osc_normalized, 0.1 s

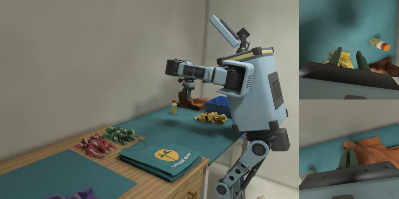R 686 -346 941, 56 -1 -83, -1 -100 1, 6. L 444 5 994, 14 -5 -99, 80 -58 15, 46. Base. Camera -391 1504 1381, 60 -76 -24, -78 -62 2

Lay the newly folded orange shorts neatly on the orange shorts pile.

[0.033, -0.006, -0.010, 0.000, -0.011, 0.000, 0.88, 0.000, 0.000, 0.000, 0.000, 0.000, 0.000, 0.17, 0.000, 0.000, 0.000]
